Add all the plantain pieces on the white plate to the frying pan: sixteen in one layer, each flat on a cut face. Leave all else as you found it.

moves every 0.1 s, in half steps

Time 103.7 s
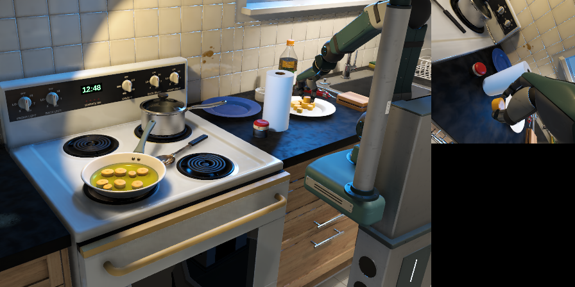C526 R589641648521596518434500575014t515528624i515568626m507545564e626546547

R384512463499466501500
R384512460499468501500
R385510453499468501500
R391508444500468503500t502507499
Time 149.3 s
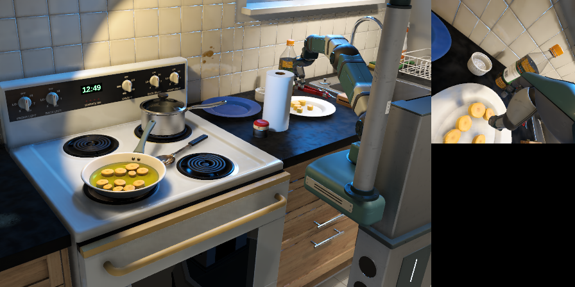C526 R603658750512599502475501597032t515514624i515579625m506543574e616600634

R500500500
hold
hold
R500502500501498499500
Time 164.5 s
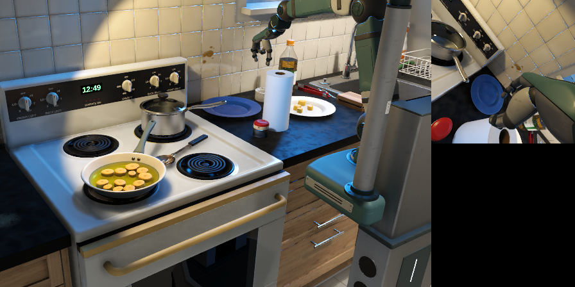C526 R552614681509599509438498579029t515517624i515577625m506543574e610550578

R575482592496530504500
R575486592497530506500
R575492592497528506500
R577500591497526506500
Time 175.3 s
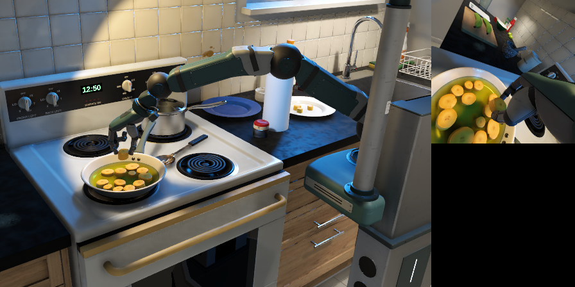C526 R436659559500600501400500502016t515525625i515570625m506543565e552585558

R491506486
R497502494
hold
R500498500500500500500
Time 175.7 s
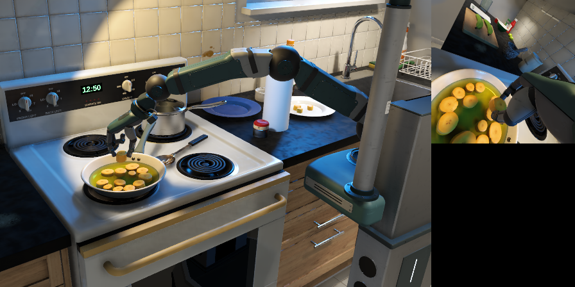C526 R436659558500600501400500502016t515525625i515570625m506543565e551586558

hold
hold
R501500501
Rt501507499m500501499
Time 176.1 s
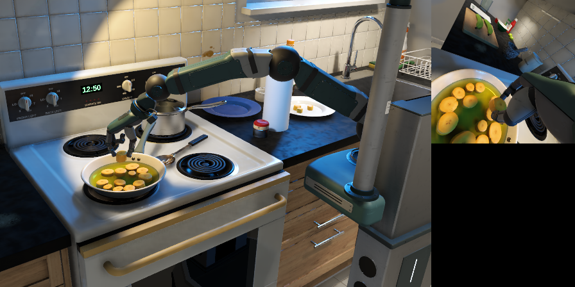C526 R436659558500600501400500502016t515525625i515570625m506544565e551586558

hold
hold
R493504493
R484512485500498500500
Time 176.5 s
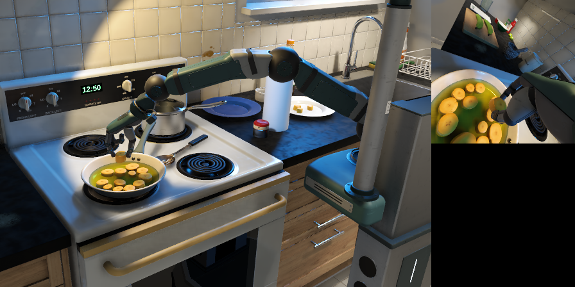C526 R435660557500600501400500502017t515525625i515570625m506544564e550587557

R477530478500496500500
R474546475500496500500
R482554484
R493556493
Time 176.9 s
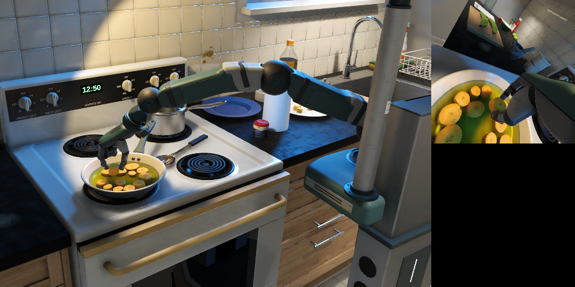C526 R430669553500600501400500499017t515525625i515570625m506544564e546596556

R499548499500500500500
R500538503
R500522506
R499510510500502500500t500508498
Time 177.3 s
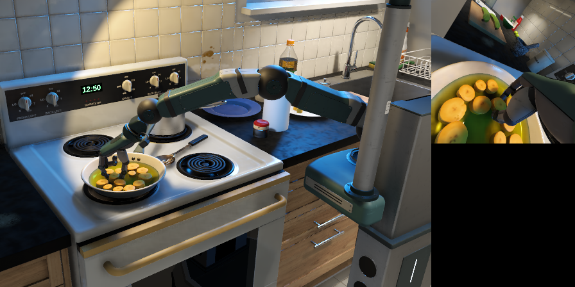C526 R430676554500600501400500500017t515525625i515570625m506544564e544600556

R500502508t500505499i500495499m500500502
Rt500500499i500499500m500500506
Rt500496500i500502500m500500506
Rt500496500i500503500m500501505
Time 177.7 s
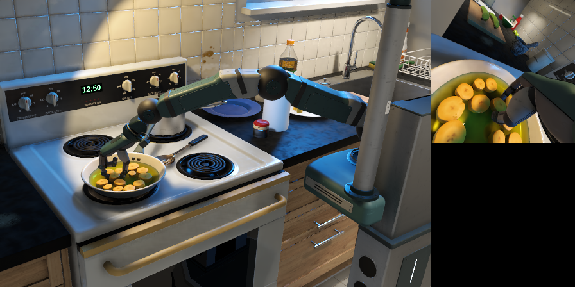C526 R430677555500600501400500500020t515523624i515571626m506544570e544600556

Rt500497500m500500502
Rm500500502
Rm500500502
hold
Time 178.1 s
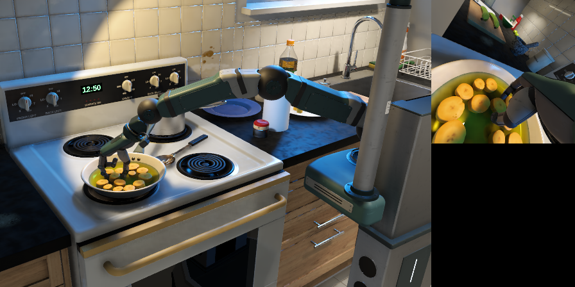C526 R430677555500600501400500500023t515521624i515573625m506544572e544600556

Rm500500502
hold
R500496500m500499501
R500486500
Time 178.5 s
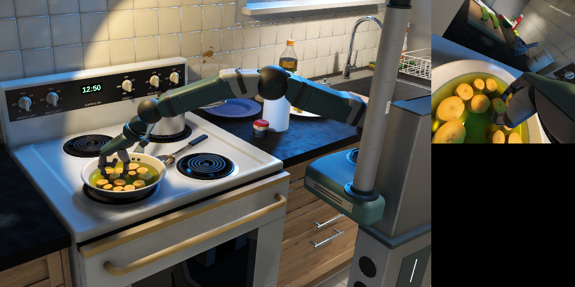C526 R430676555500600501400500500023t515521624i515573625m506544574e544600556

R501472501
R506452503
R513432509t500501500i500498500
R533420523500504500500i500499500
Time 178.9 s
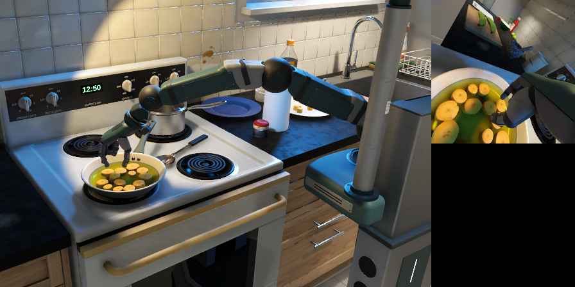C526 R432665556500600501400500501022t515521624i515572625m506544574e546594557

R555420538500506500500
R574430550500508500500
R584444557500510500500
R588458561499512499500
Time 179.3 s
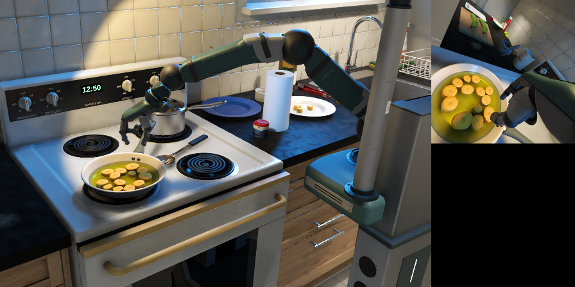C526 R448651566499600501400499507021t515522624i515572625m507543574e559575560

R591468563499514499500
R596476565497516500500
R597480566496518499500
R599484567494522500500
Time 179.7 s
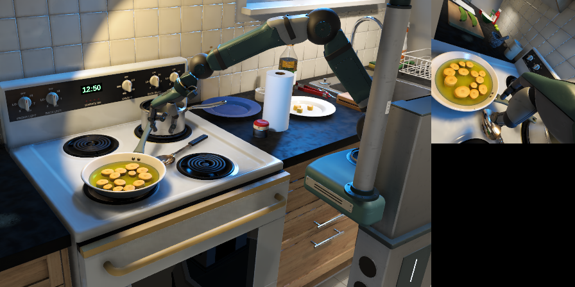C526 R468646579499600499402499520021t515522624i515572625m507543574e575561563

R597488569494524500500
R597492569496524502500
R597494569494526503500
R599494570494528503500
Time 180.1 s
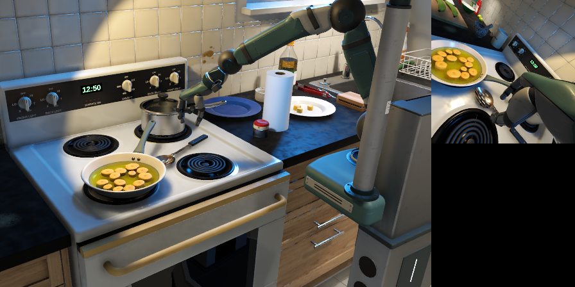C526 R488644593495600495407497537021t515522624i515572625m506543574e591552565

R597496572493530502500
R597498572494532503500
R599500573493534504500
R599502573493534504500
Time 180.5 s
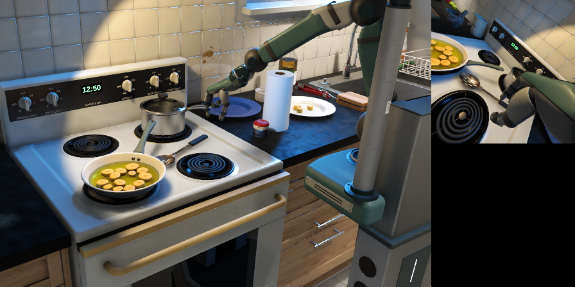C526 R508644606490599492419497558021t515522624i515572625m507543574e605548564

R599504573493536504500
R597504574495538506500
R596506573495538506500
R597506572495538506500
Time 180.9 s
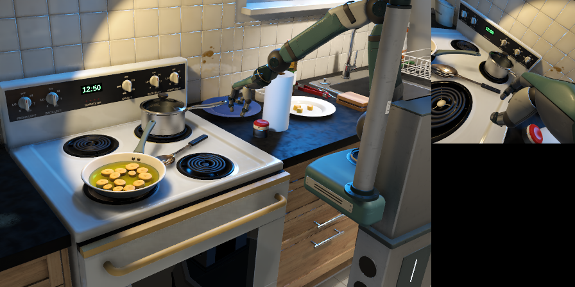C526 R528645620483598490437496578021t515522624i515572625m506543574e615546561

R596504570496540507500
R593502570496540507500
R593502568496540507500
R593502568496540507500
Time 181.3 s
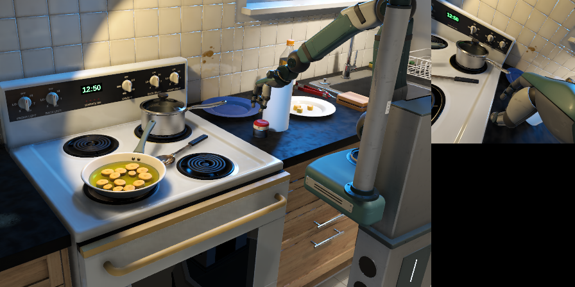C526 R546645633474596493462496592021t515522624i515572625m506543574e621546558

R596500567496540507500
R596498565499540507500
R597496563499540507500
R598494564499540507500
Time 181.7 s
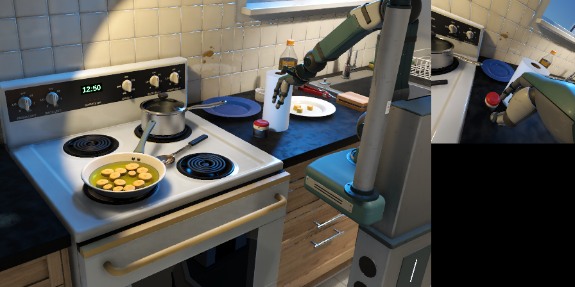C526 R565645645466594499490497599021t515522624i515572625m506543574e623546555

R598494564499540507500
R600492566499540507500
R603492569499540507500
R600494574500538506500
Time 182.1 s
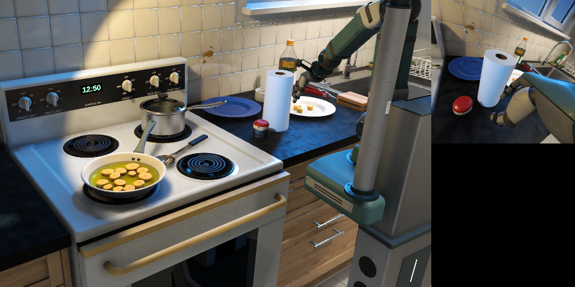C526 R584643659462592508518499598021t515522624i515572625m506543574e623546556

R598498580502536507500
R589502586502532507500
R584508592502528504500
R573516598502524504500
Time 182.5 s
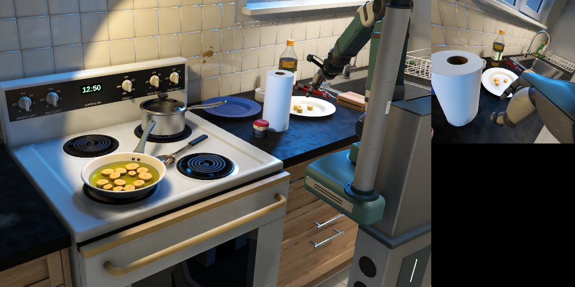C526 R601644676460590517539500592021t515522624i515572625m507543574e622546567

R562522604502520504500
R550530607502516504500
R541536609501512501500
R531542611501508501500
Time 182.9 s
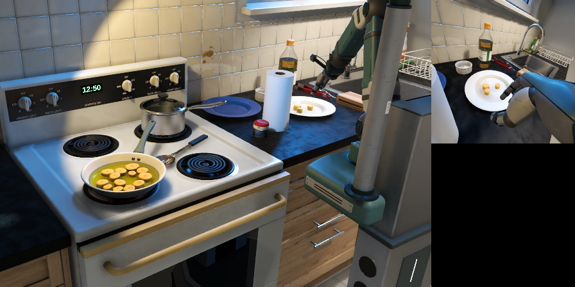C526 R609650698460589521548501588021t515522624i515572625m507543574e622552587

R524544610503506500500
R519544603
R514542590
R511536573501502501500
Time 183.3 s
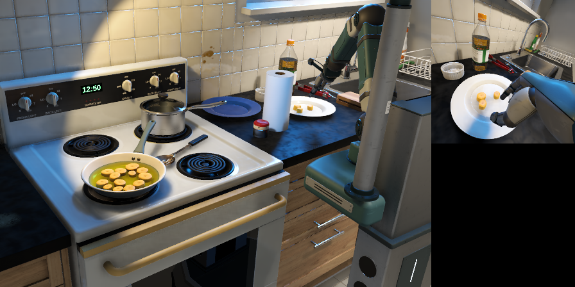C526 R613659718461589522550500587021t515522624i515572625m506543574e623562606

R512530558501502501500
R510522539
R509514522
R505506510500502500500
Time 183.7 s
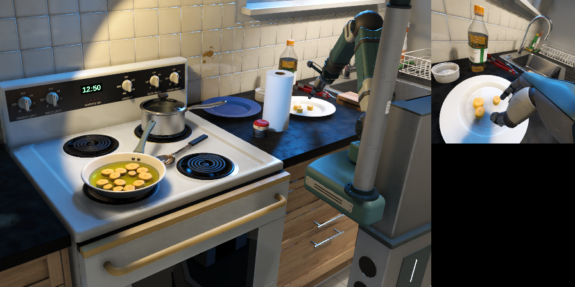C526 R614663725461589523551500586021t515522624i515572625m506543574e623568613

hold
hold
hold
hold
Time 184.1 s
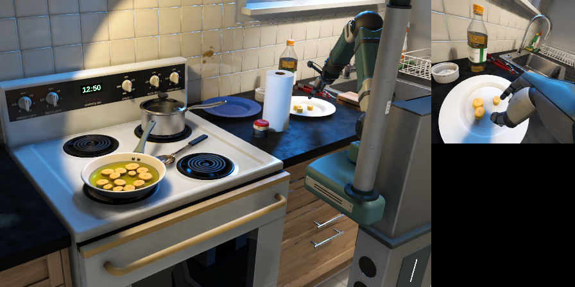C526 R614663725461589523551500586021t515522624i515572625m506543574e623569614

R493504504501498499500
R485508510503498500500
R472518515501496501500
R464526521501496501500
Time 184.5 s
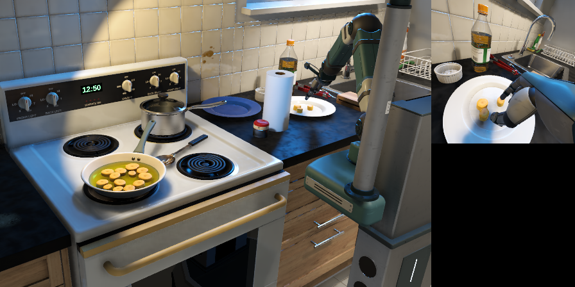C526 R610666728460589523549500587021t515522624i515572625m507543574e622571616

R464540521501496501500
R471548517501496501500
R482550511
R493548504
